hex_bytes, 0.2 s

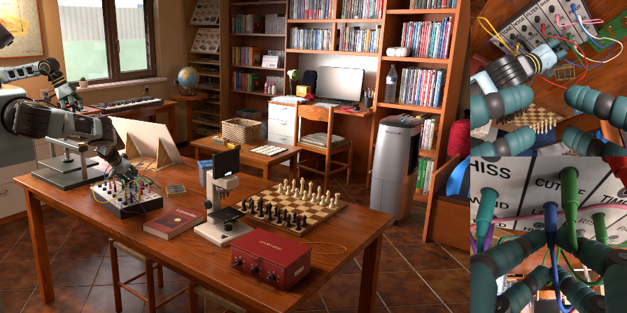R -470 677 1840, 32 77 56, -86 0 51, 6, tips 19 -9 131, 19 13 131, -19 7 132, -19 -6 132. L -664 372 1792, 44 90 3, -8 0 100, 20, tips 19 18 109, 19 -18 109, -19 -18 109, -19 18 109. Base. Camera 1538, 0 30 95, 100 0 0

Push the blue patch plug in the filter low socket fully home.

81780180D800800800FFF80089D7B880071479680075A7898008B7788800800800800800800D1E800800800800800800800800800800800800800800800
